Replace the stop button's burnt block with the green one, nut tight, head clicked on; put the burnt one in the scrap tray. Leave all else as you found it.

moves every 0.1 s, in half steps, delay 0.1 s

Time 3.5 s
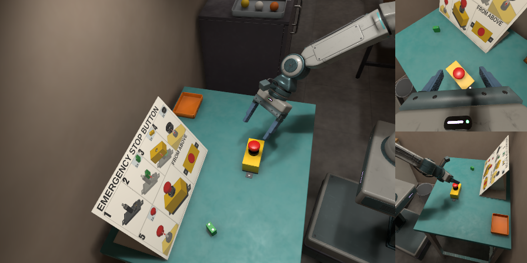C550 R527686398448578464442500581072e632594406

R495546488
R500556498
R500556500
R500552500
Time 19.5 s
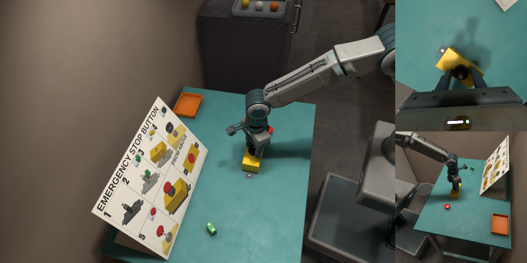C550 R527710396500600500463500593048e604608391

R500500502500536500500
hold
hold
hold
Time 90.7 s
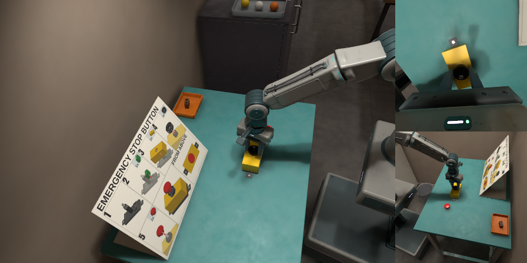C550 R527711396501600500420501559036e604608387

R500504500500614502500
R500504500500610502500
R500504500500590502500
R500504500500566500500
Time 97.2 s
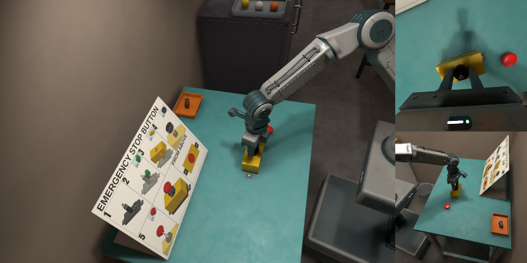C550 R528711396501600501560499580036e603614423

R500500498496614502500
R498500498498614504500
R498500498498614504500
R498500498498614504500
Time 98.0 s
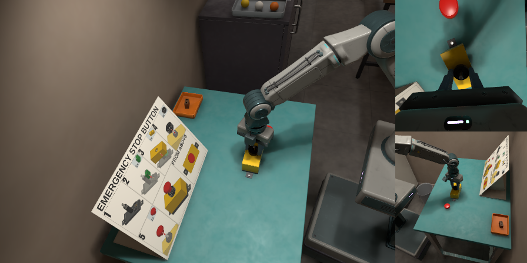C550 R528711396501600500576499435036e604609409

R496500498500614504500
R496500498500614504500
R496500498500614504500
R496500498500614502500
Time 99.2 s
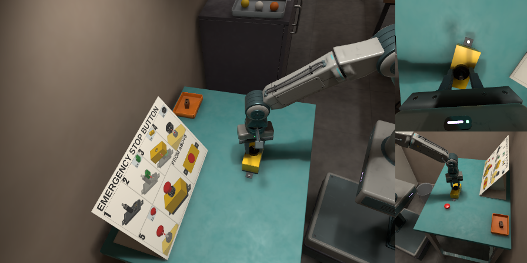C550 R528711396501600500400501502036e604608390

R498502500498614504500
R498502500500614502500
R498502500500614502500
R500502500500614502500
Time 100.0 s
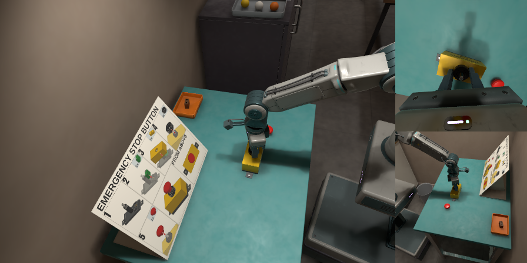C550 R527711396500600500496500600038e603610378

hold
hold
hold
R502502498500502500519
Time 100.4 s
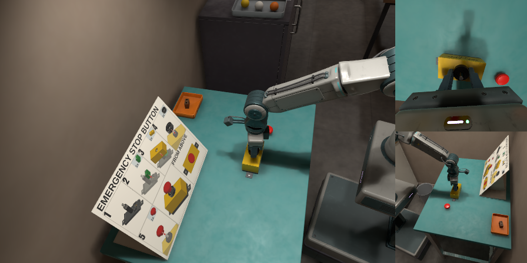C550 R527711396500600500508500600037e603611375

hold
hold
hold
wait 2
R500480502
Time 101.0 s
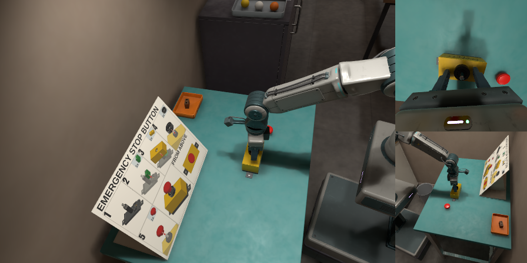C550 R527712395500600500509500600056e603611375

R500456504
R507428512500494506500
R513420523499484514500
R523438547500470526500
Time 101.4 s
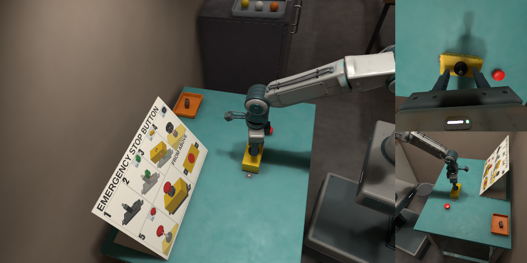C550 R527704396498600501507500600056e607608376

R532472564498460536506
R536490570495454542500
R536494568491454543500
R536494566488456541500
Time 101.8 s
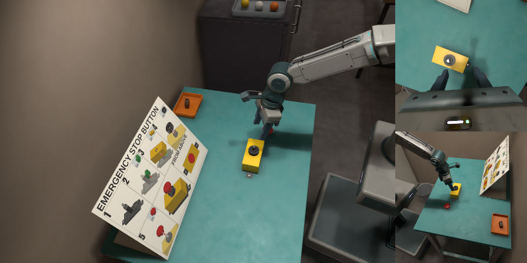C550 R533695408475597495481501598062e623597388

R536496562486456537500
R538506560484456535500
R535524556482458533500
R524550539487470525500
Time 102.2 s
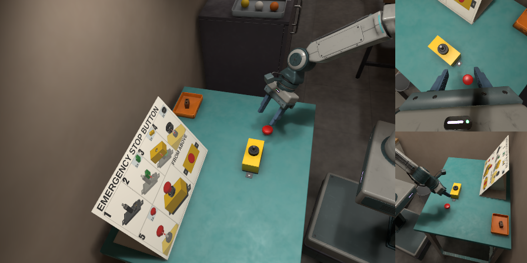C550 R541695421455586474452501588062e631594401

R511570521493484514500
R502572506
R500560502
R500532500
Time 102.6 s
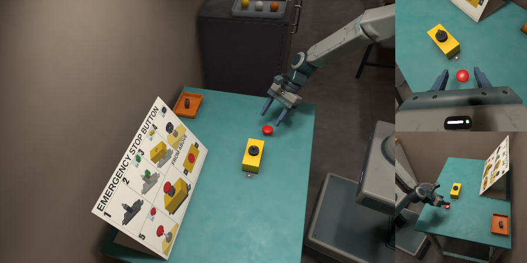C550 R544707426449578462440500580062e623598410

hold
hold
R502500500
hold
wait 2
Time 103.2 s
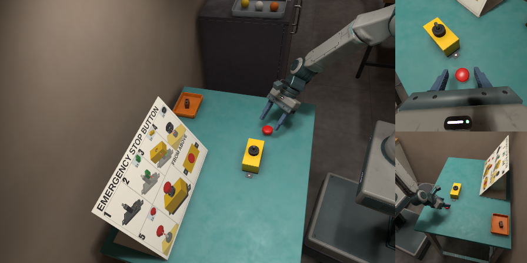C550 R545711426449578462440500580062e620600411

R496518498
R494536498
R494546498
R496542500
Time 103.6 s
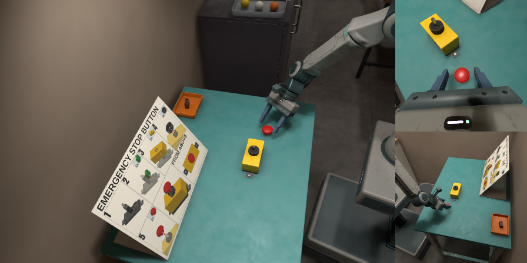C550 R544716426450578462440500580062e617601412

R498526500
hold
hold
R502498500500498500460
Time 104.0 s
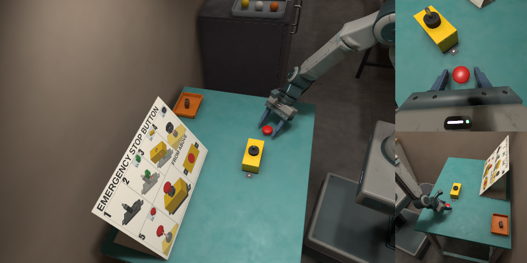C550 R543721426449578463440500580062e613604414

R500500500500498500460
R500500500500500500460
R500500500500500500490
R500500500500500500490
R500500500500500500490
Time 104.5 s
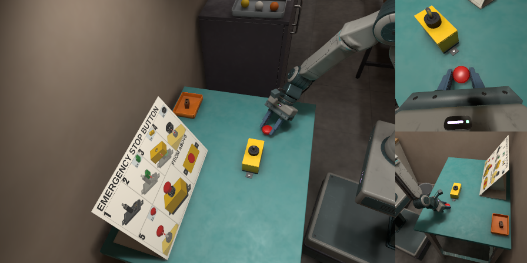C550 R543721426450578462440500580040e614604414

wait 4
R500478500
R500450500
R502418500
R500400498
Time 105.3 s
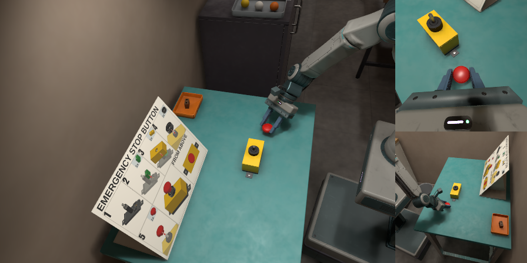C550 R543716426450578462440500580040e617602413

R491398483
R480412461
R462452430
R448488409
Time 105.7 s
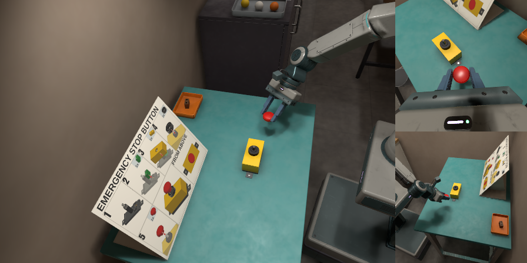C550 R541696422450578462440500580040e628595406

R442510397
R444510401
R455508419e474508472
R466506440
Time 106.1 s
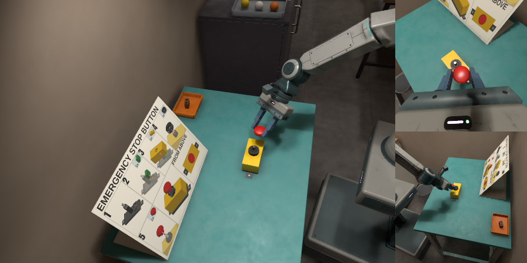C550 R530696403450578462440500580040e626596401

R482502467
hold
hold
hold
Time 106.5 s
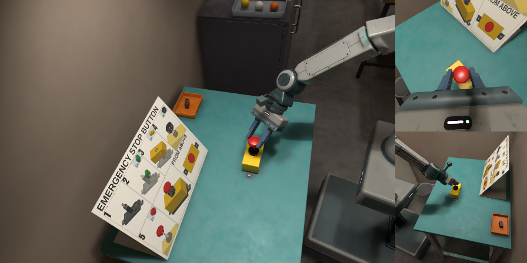C550 R526697394450578462440500580040e623597398

R500500500
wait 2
R500508502
R500514502
R500518502
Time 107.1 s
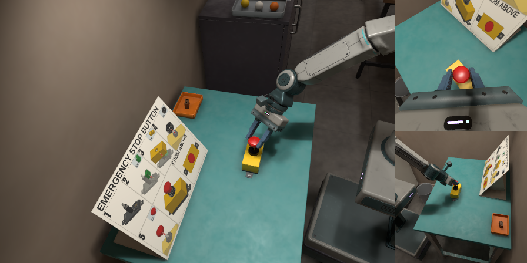C550 R526698395450578462440500580040e623597398

R500520500
R500520500
R500520500
R498522500
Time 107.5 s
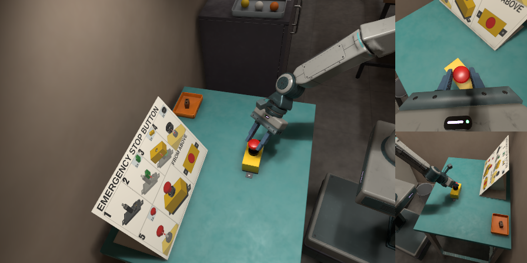C550 R526701395450578462440500580040e620598399

R498522500
R498520500
R498516500
hold
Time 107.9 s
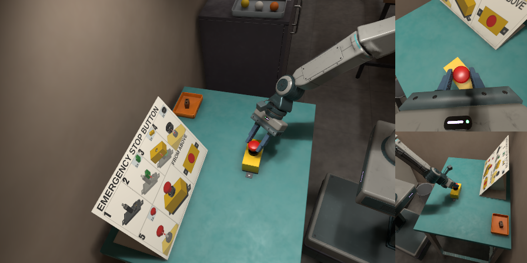C550 R526703395449577462440500580040e619598399

hold
R498504500
R498498500
R498496500
hold
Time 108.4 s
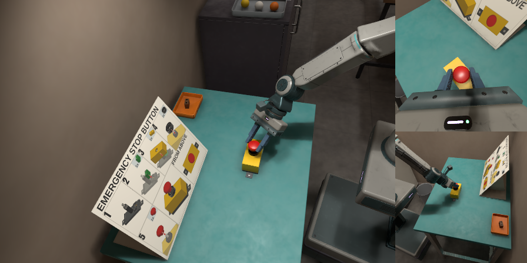C550 R526703395450578462440500580040e619598399

hold
R498496500498500502522
hold
hold
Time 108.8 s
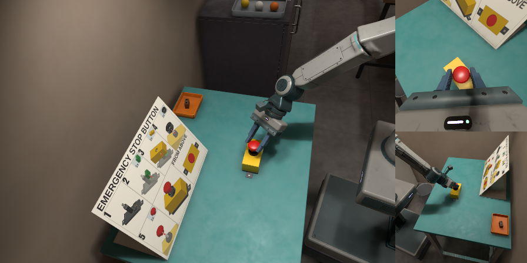C550 R526703395450578462440500580058e619598399

hold
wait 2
R502486500
R502470502
R508448506
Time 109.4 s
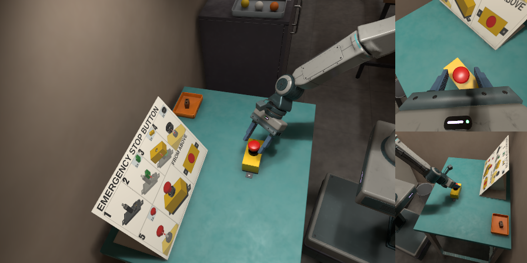C550 R526702395450577462440500580062e620598399

R517432513
R531428522
R540434530500500500540
R538452528502500498540
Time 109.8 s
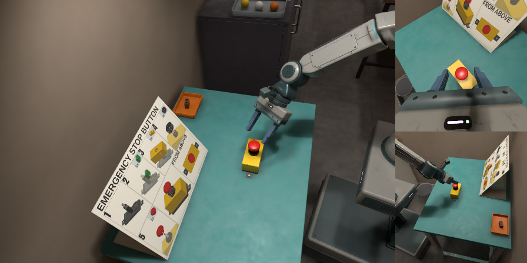C550 R529689397449577462440500580062e629594398

R527468520502500498540
R513484509500500500540
R504494504500500500540
R500500500500500500530
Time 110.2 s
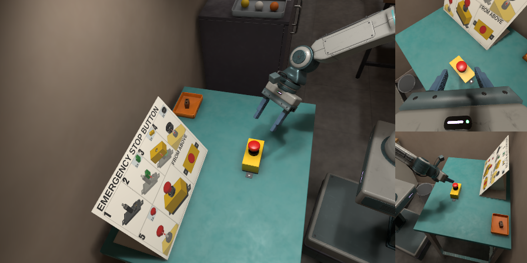C550 R535682402450578462440500580080e637592399

hold
hold
hold
hold
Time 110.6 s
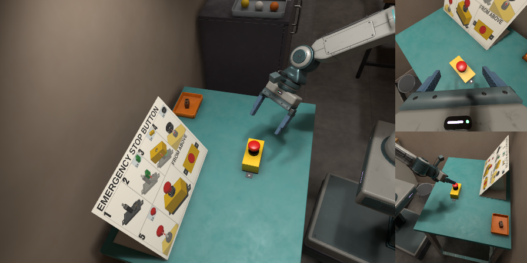C550 R535681402450578462440500580110e637592399

hold
hold
hold
hold
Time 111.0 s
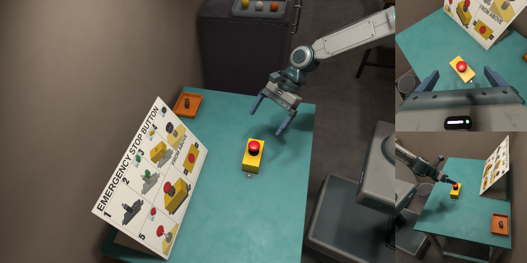C550 R535682402450578462440500580110e637592399

hold
hold
hold
hold
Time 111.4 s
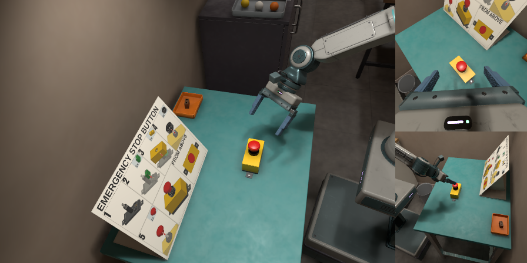C550 R535682402450578462440500580110e637592399

done
